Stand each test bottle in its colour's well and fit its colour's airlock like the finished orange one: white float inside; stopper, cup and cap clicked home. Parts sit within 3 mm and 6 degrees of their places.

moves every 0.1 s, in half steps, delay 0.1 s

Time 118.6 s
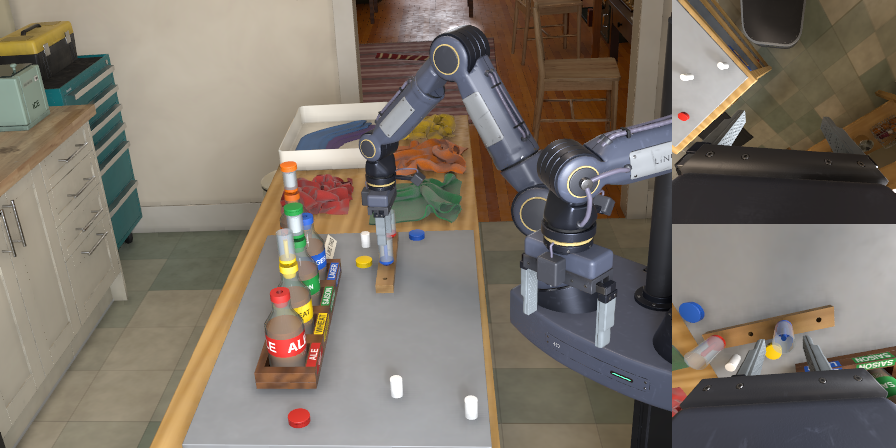C525 R516717683500600500476500403053e556601647 L571661497500600500563500422110e648593509

R503530499
R504514499
hold
hold
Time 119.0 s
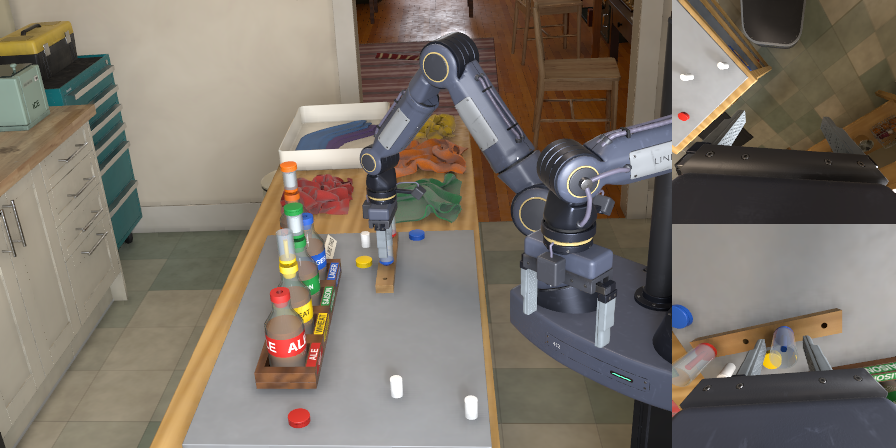C525 R516724683500600500476500403053e552604649 L571661497500600500563500422110e648593509

R503498499500500500465
hold
R502498501
hold
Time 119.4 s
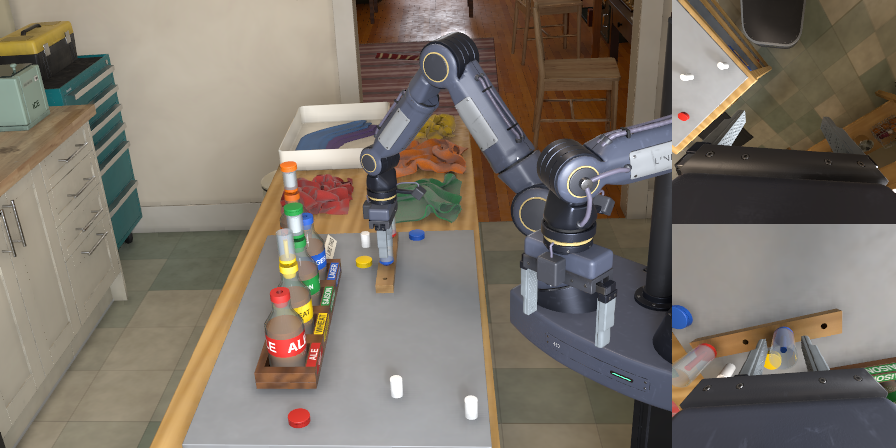C525 R516724683500600500476500403042e552604649 L571661497500600500563500422110e648593509

hold
hold
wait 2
R503466499
R499432497
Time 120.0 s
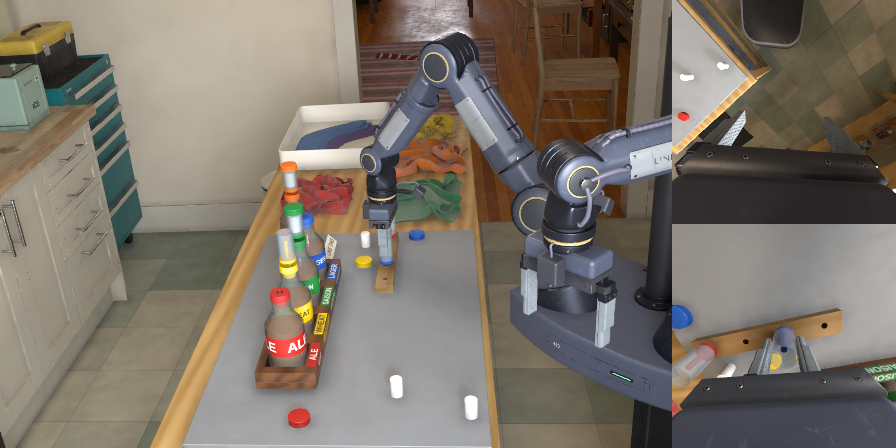C525 R516723683500600500476500403033e552604649 L571661497500600500563500422110e648593509

R485408495
R469402492
R453402489
R444408486
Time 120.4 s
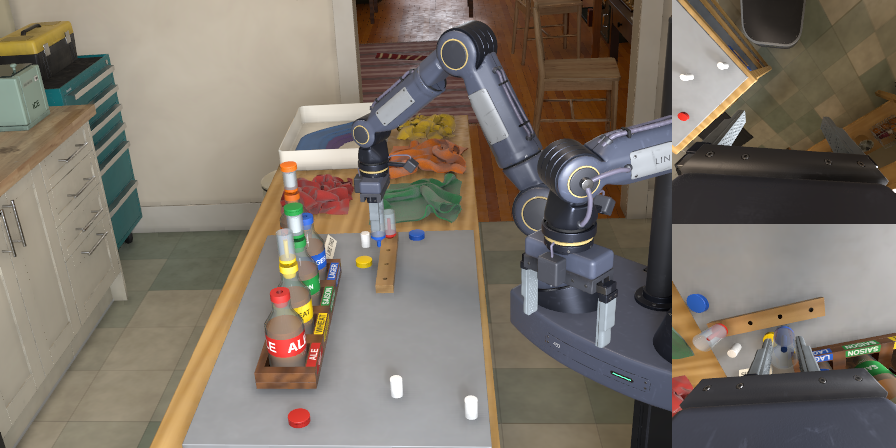C525 R511704681500600500476500403033e560598644 L571661497500600500563500422110e648593509

R438416484
R432420482
R425426480500500500500
R421434478
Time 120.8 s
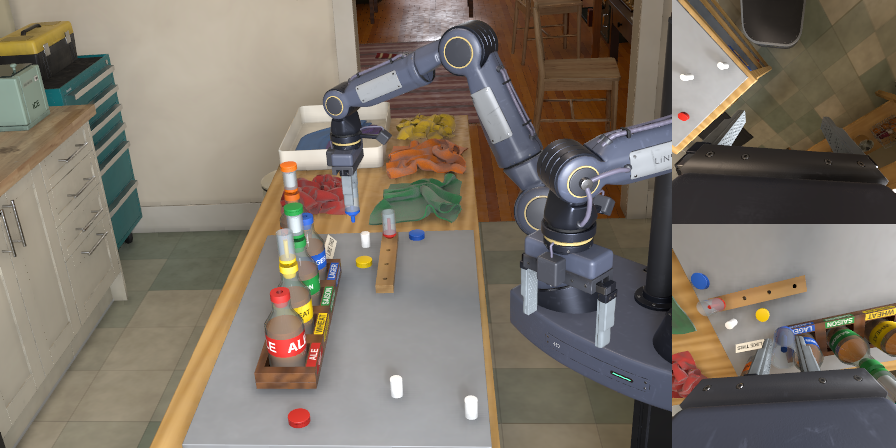C525 R496686678500600500476500403033e561597643 L571661497500600500563500422110e648593509

R415446478
R411460477
R423482479
R447500487
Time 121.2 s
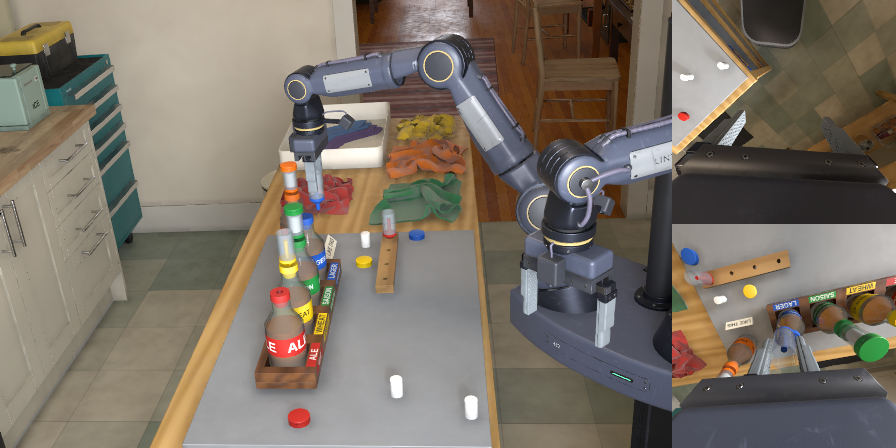C525 R477676673501600500476500403033e550603642 L571661497500600500563500422110e648593509

R473502493
R490500497
hold
hold
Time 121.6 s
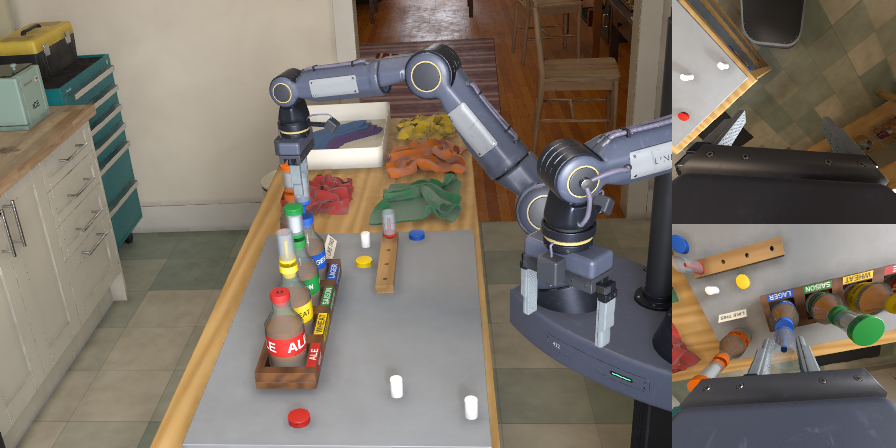C525 R472676671500600500476500403033e544607642 L571661497500600500563500422110e648593509

hold
R504502501
R504510499
R504520499
R503526499
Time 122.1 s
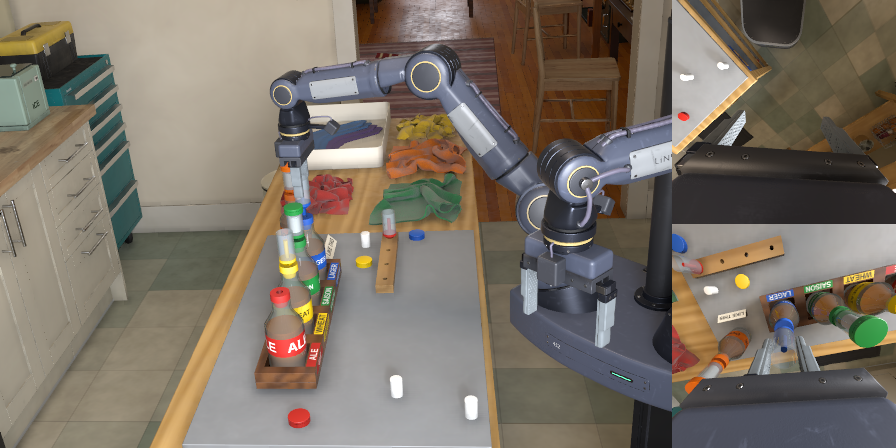C525 R472678671500600500476500403033e544607642 L571661497500600500563500422110e648593509

R502528501
R502528501
R502530501
R502534501
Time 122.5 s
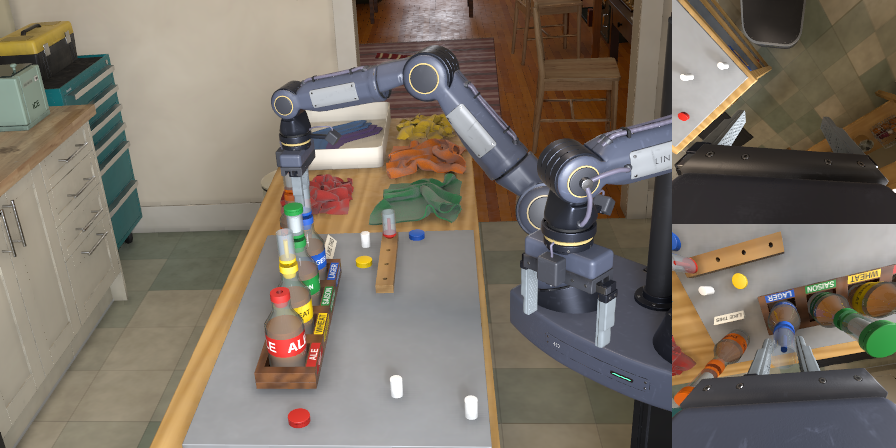C525 R472683672500600500476500403033e543608643 L571661497500600500563500422110e648592509

R500536500
hold
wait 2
R502516501
R504498499
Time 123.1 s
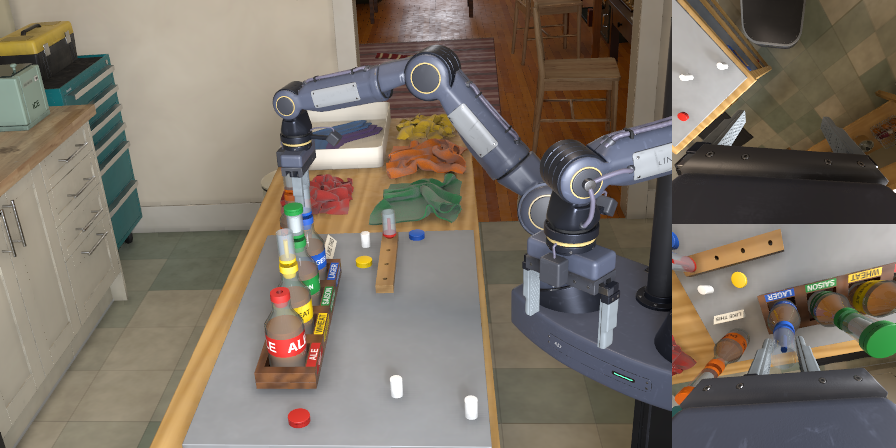C525 R472683672499600500475500403033e543608643 L572661496500600500563500422110e648592509

R504496499
R504494499
hold
hold
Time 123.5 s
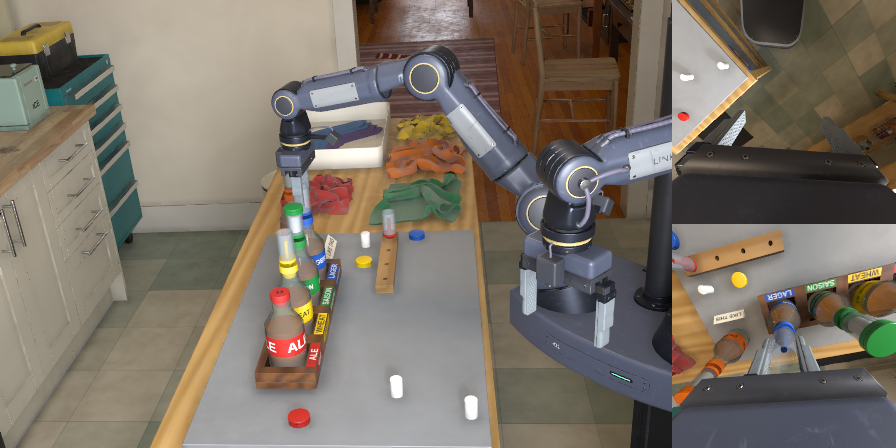C525 R471683672499600500476500403033e543608642 L571661497500600500563500422110e648593509

R504498499501500498519
hold
R504500499
hold
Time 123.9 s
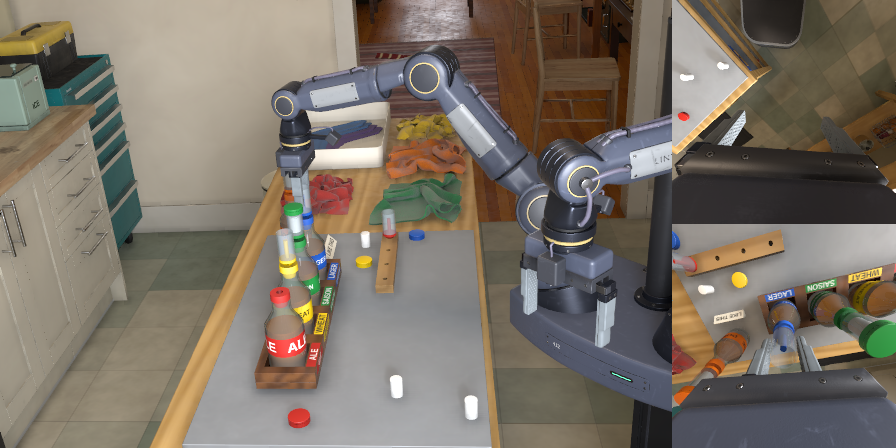C525 R472683672500600501476500403043e543608642 L571661497500600500563500422110e648593509

hold
hold
hold
hold
R504466499
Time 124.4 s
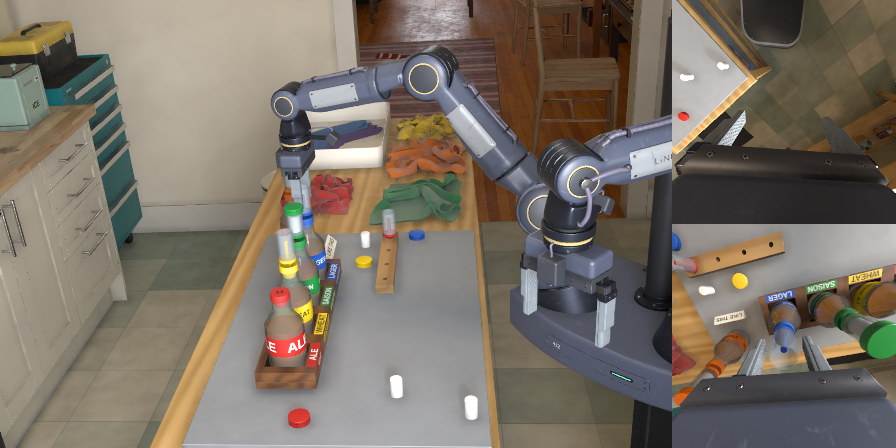C525 R472683672500600500476501403052e543608642 L571661497500600500563500422110e648593509

R506436502
R518420514
R536424531
R555460550
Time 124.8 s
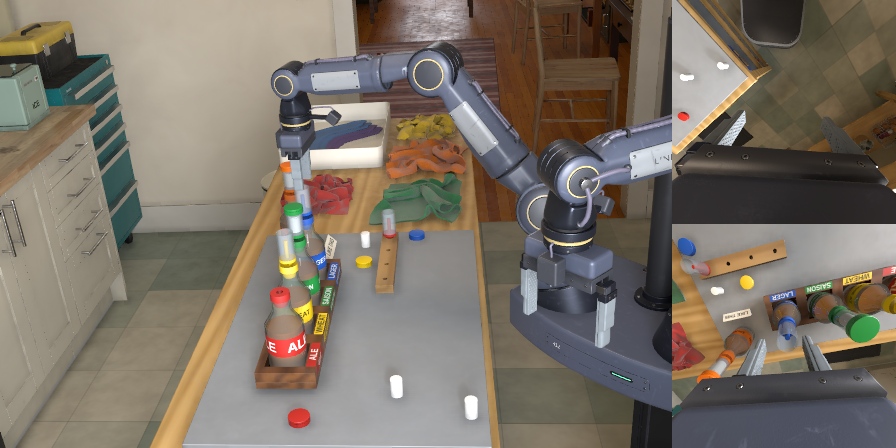C525 R474671674500600501476501403052e545606642 L571661497500600500563500422110e648593509

R568502562
R573532566
R570544563
R569554560
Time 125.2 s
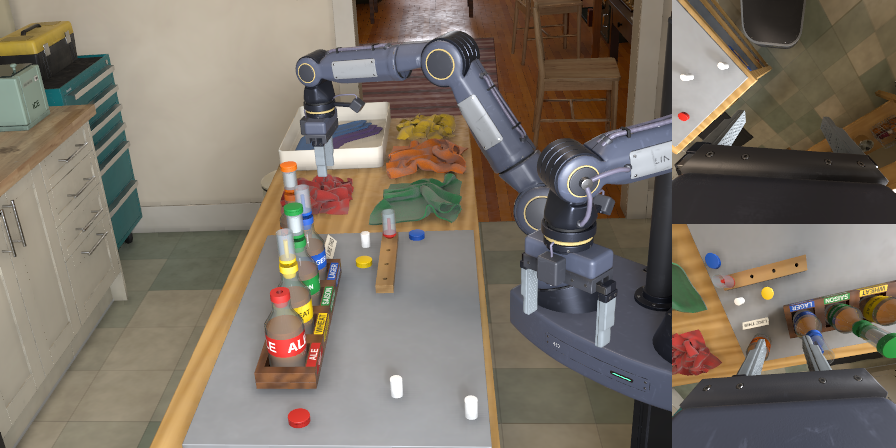C525 R487672687500600500476500403052e552602645 L571661497500600500563500422110e648593509

R567558558
R564562557
R564564557
R560566553
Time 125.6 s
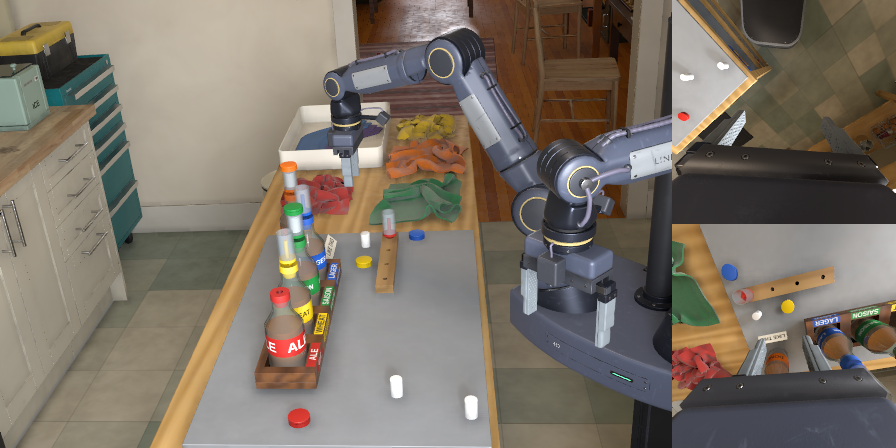C525 R501686699500600500476500403052e555602647 L571661497500600500563500422110e648593509

R558568553
R558572555
R557570552
R551560544
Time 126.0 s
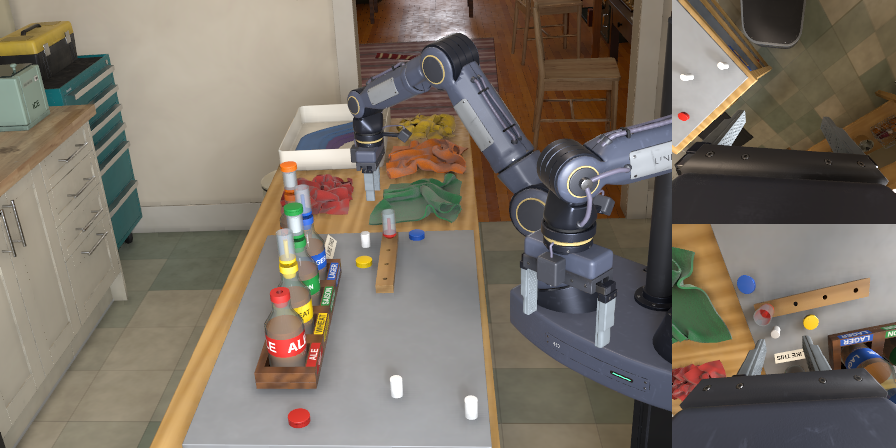C525 R513701711500600500476500403052e553606653 L571661497500600500563500422110e648593509

R543550535
R525528519
R511510506
R504500501
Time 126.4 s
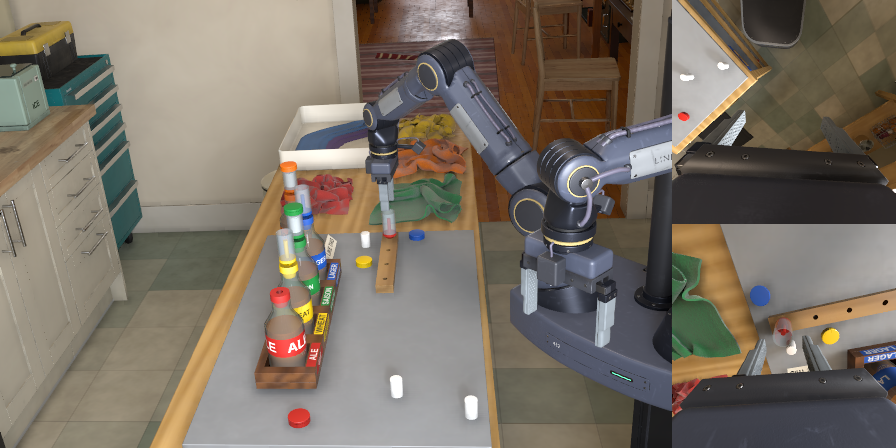C525 R520710717500600500476500403052e551610658 L571661497500600500563500422110e648593509

hold
hold
hold
R501516498
R501534498
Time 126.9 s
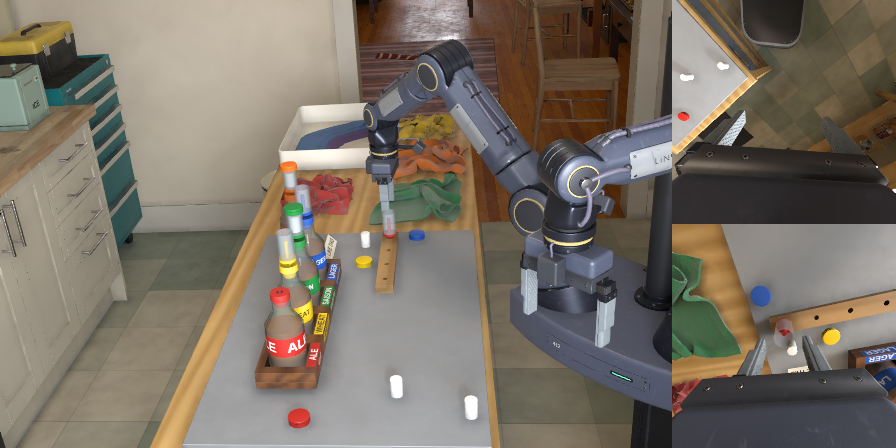C525 R520710718500600501476501403052e551610658 L571661497500600500563500422110e648593509

R503548499497500501500
R504548501
R504540501
R503528499
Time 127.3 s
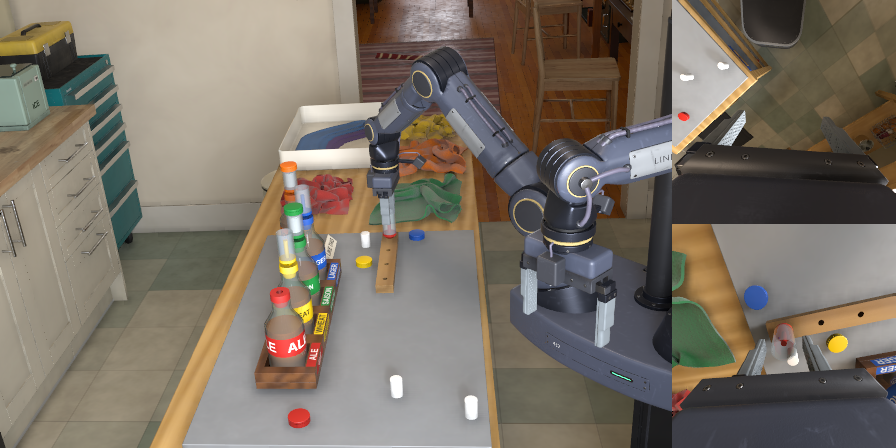C525 R520721718500600499476499403052e548615661 L571661497500600500563500422110e648593509

R501514498
hold
hold
R503498499500500500466
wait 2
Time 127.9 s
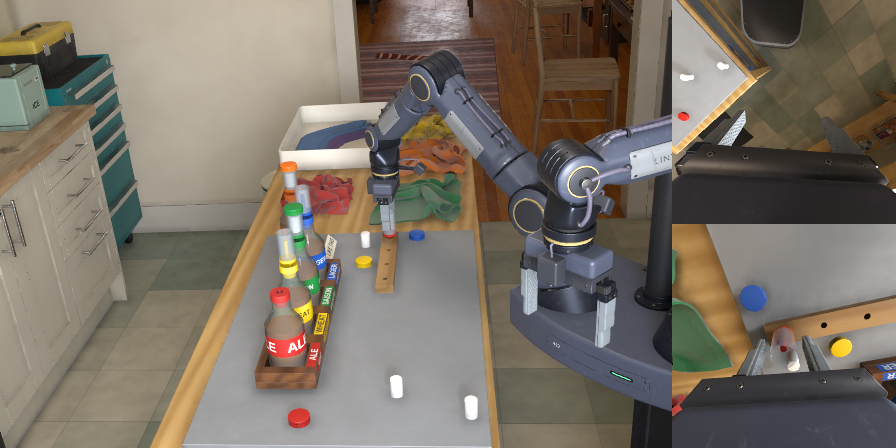C525 R520724717500600500476499403052e547616663 L571661497500600500563500422110e648593509

hold
hold
hold
hold
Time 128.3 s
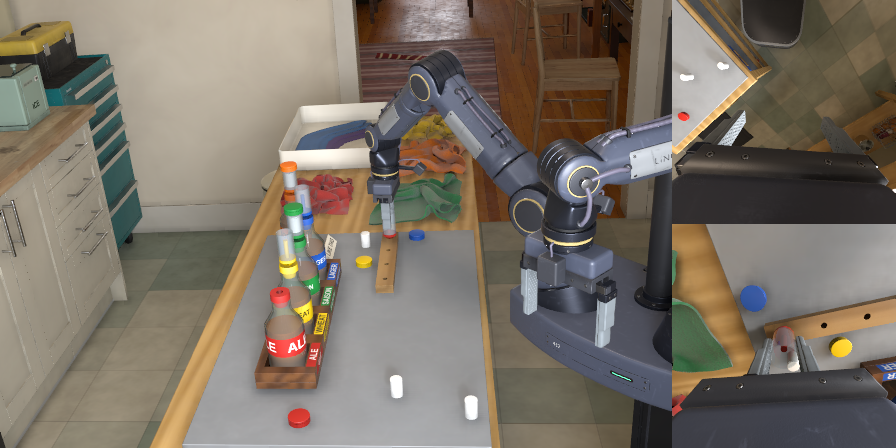C525 R520724717500600500476500403033e547616663 L571661497500600500563500422110e648593509

hold
R503466499
R499432491
R487418464
R477426436502498501500
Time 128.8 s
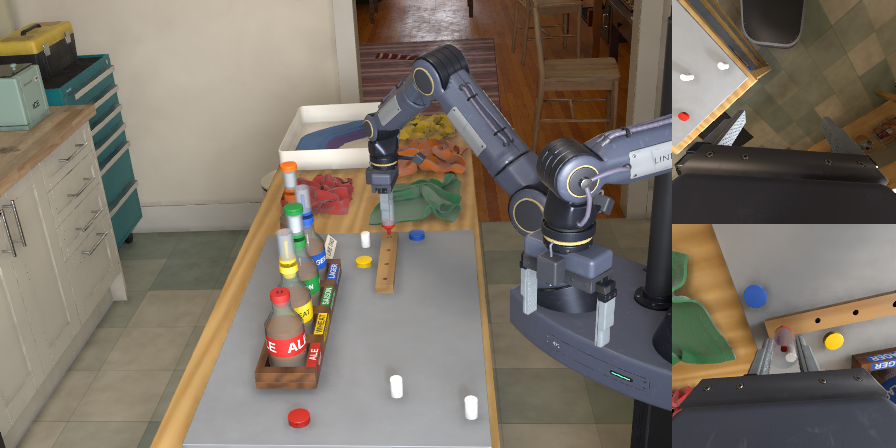C525 R519715716500600500476500403033e549613660 L571661497500600500563500422110e648593509

R470436419
R466444411500496500500
R467452407
R467454403498496499500
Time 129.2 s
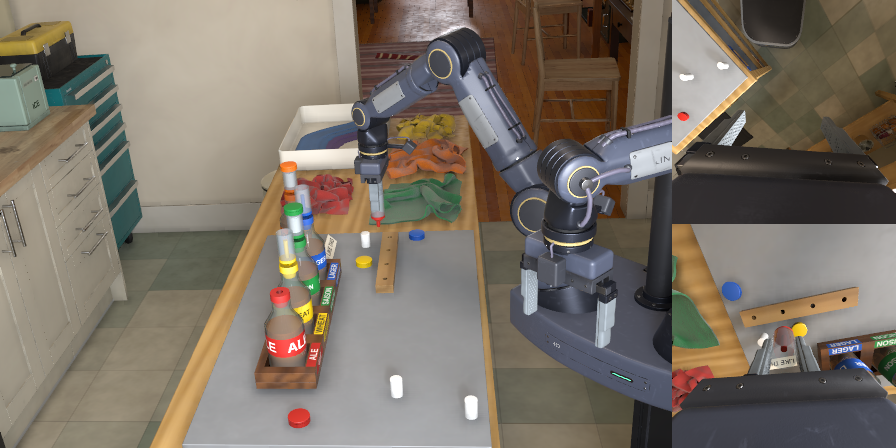C525 R512702698499600501478500402033e555603649 L571661497500600500563500422110e648593509

R467456401
R467458403498498499500
R467460403500498500500
R467462401500496500500
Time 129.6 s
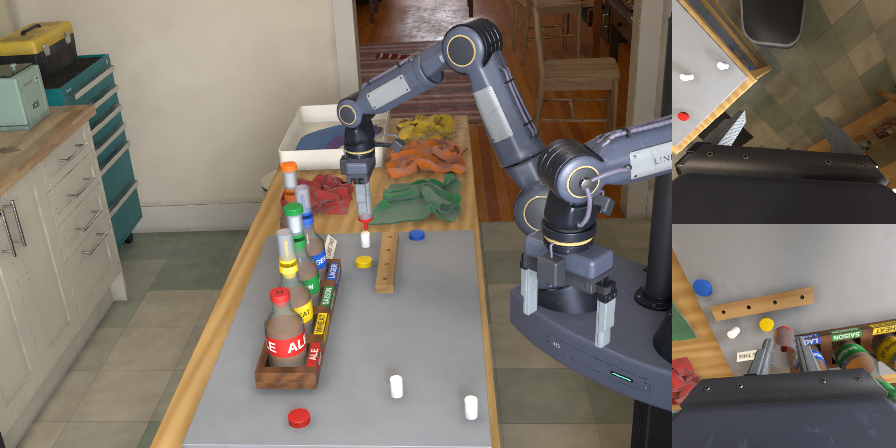C525 R504693677500600500480500402033e563597643 L571661497500600500563500422110e648593509

R468464399
R467464401498498499500
R467466403497496501500
R465468400499496502500
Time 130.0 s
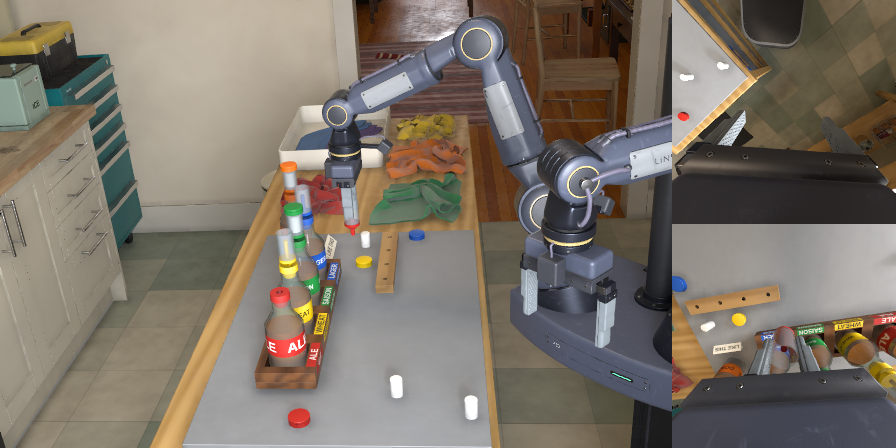C525 R497685656500600500482500402033e566594640 L571661497500600500563500422110e648593509

R465470400
R465470400500498500500
R463472400498496499500
R463476402
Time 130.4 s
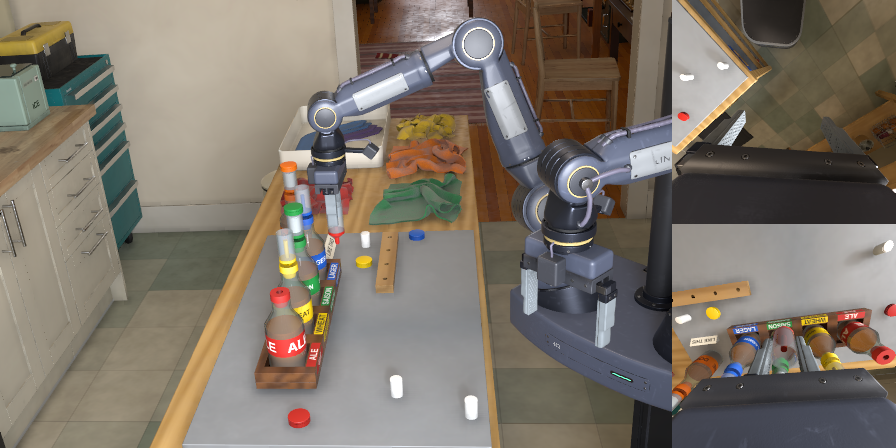C525 R489679634500600500484500401033e564595638 L571661497500600500563500422110e648593509

R458480402500496500500e454516487
R455480399
R453486405499498502500
R450490402499496502500
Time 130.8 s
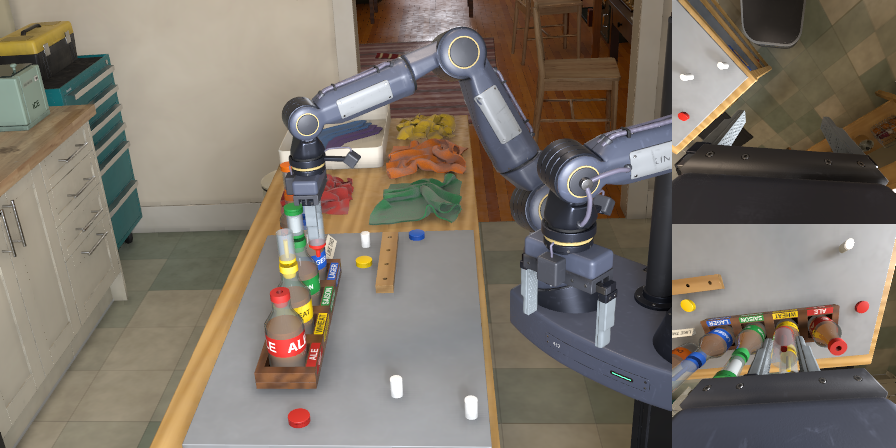C525 R479675613500600500486500401033e554598635 L571661497500600500563500422110e648592509

R444498408
R439504415498498499500
R447508436
R461510458499498502500
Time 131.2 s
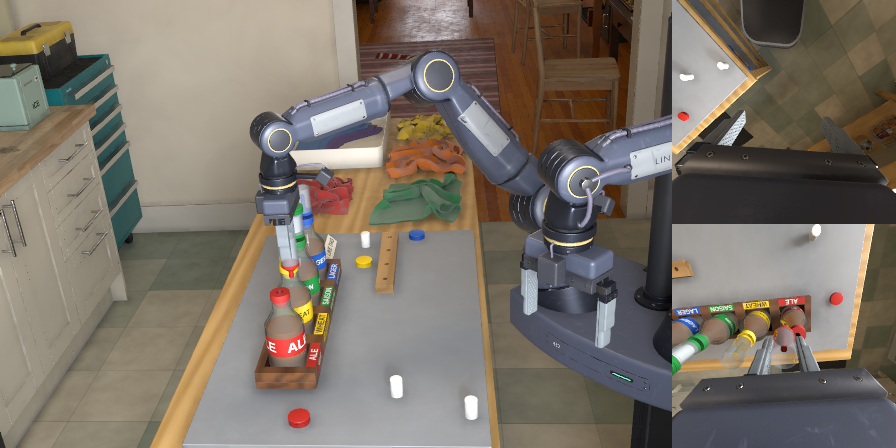C525 R467675594501600500488500401033e540606625 L571661496500600500563500422110e648592509

R479506480
R494500492
hold
R502498501
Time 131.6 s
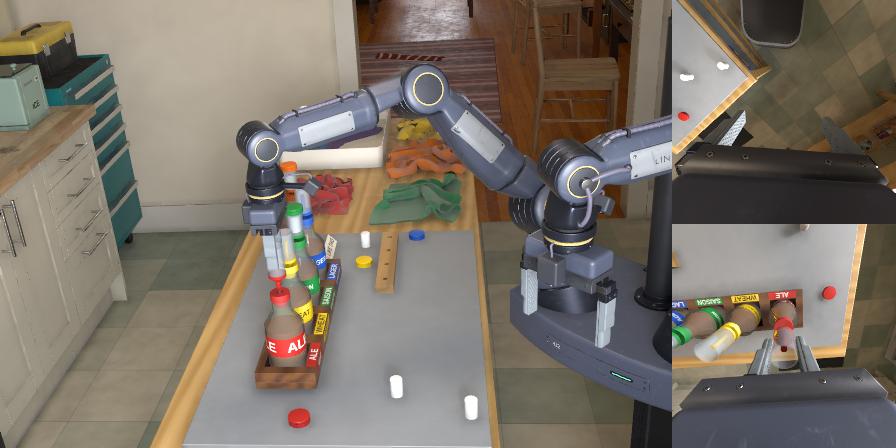C525 R462676589500600500489500401033e534610620 L571661497500600500563500422110e648592509

hold
hold
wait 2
R504504501
R504510501
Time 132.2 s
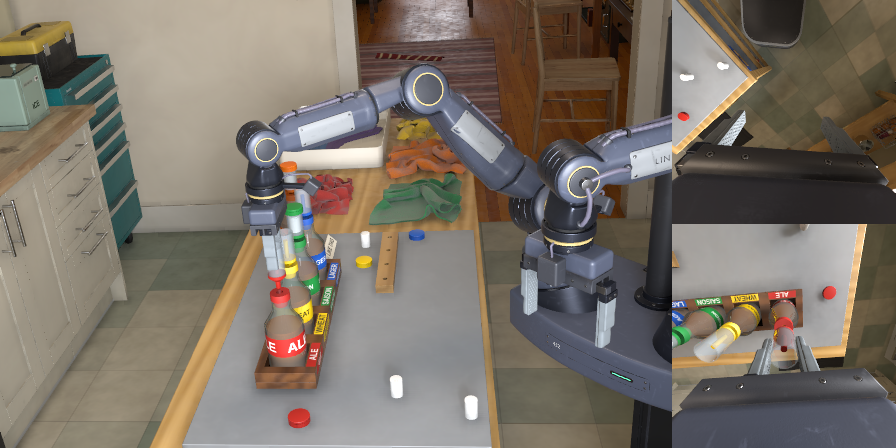C525 R462677590500600500489500401033e534610620 L571661497500600500563500422110e648592509

R502518501
R502526501
R502530501
R502530501
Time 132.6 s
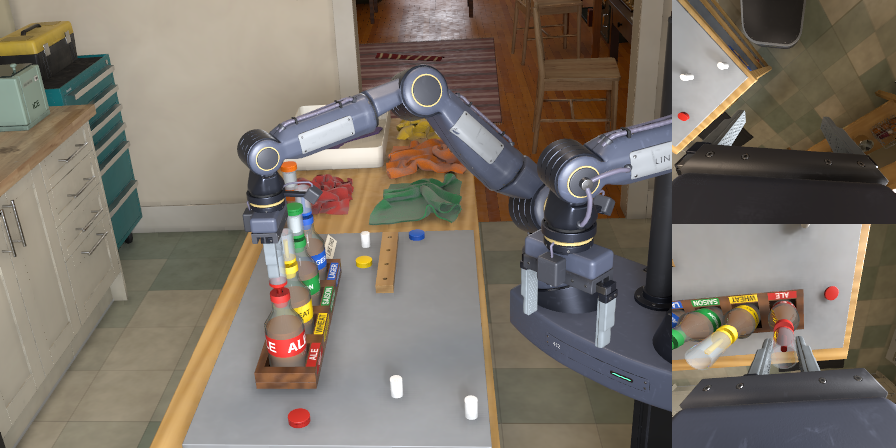C525 R462681590500600500489500401033e534611620 L571661497500600500563500422110e648592509

R501530503
R501536503
R499538502
hold
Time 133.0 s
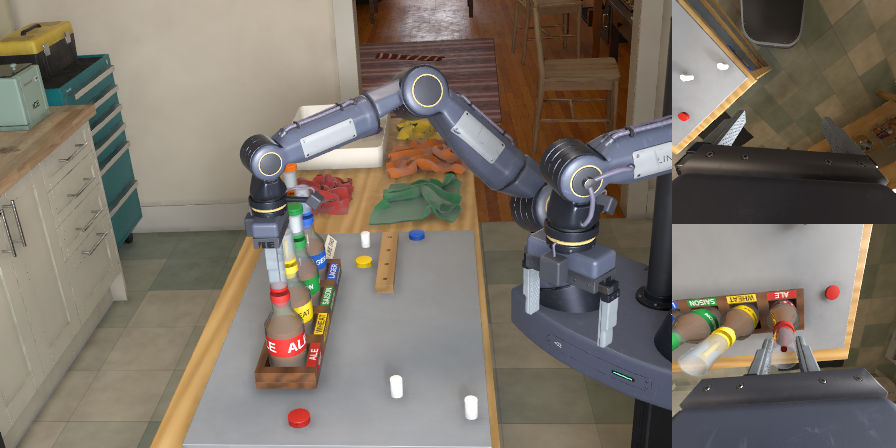C525 R462683590499600499488499401033e533611620 L572661496500600500563500422110e648592509

hold
hold
R502516501
R504498501
R504496501
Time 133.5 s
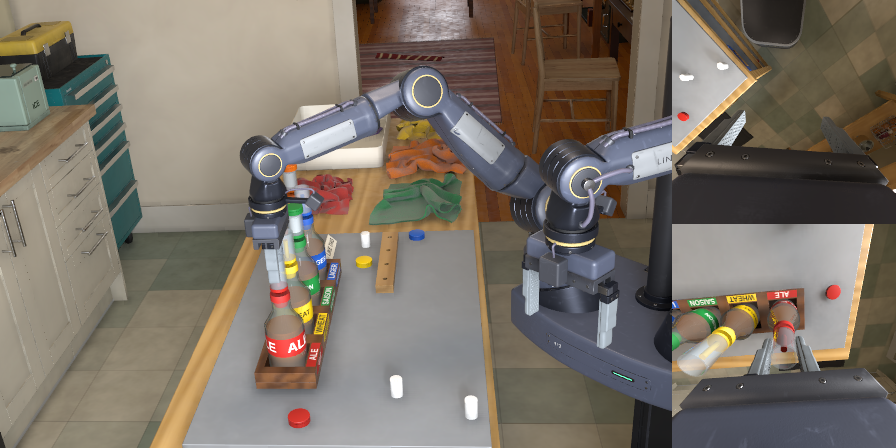C525 R462683590499600500489500401033e533611620 L571661496500600500563500422110e648592509

hold
R506496500
hold
hold
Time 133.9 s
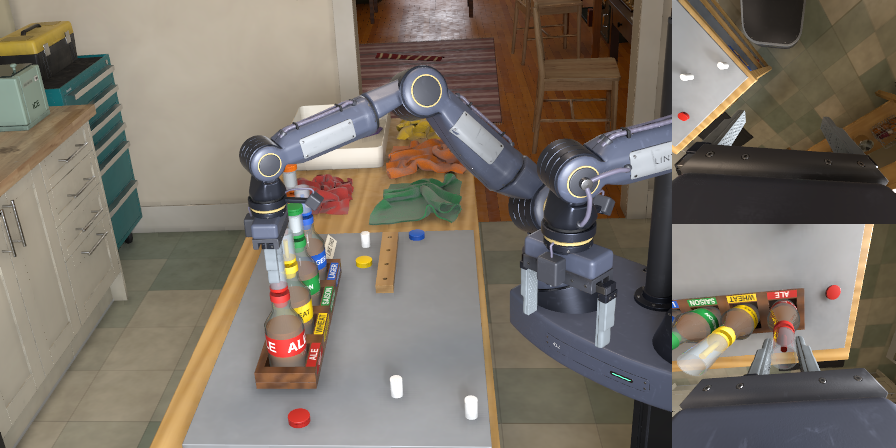C525 R462683590499600500489500401033e534611620 L571661497500600500563500422110e648592509

R504498499501500498518
hold
hold
R504500501
R502500501
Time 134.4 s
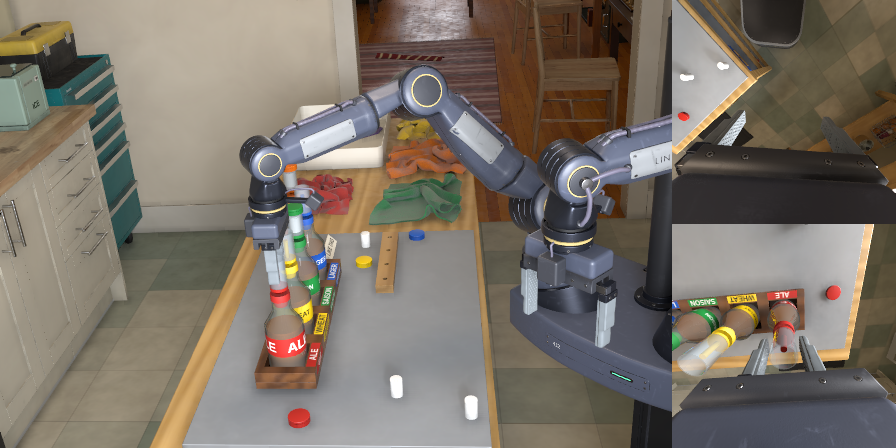C525 R462683590499600500489500401050e534611620 L571661497500600500563500422110e648592509

hold
hold
hold
R502466501
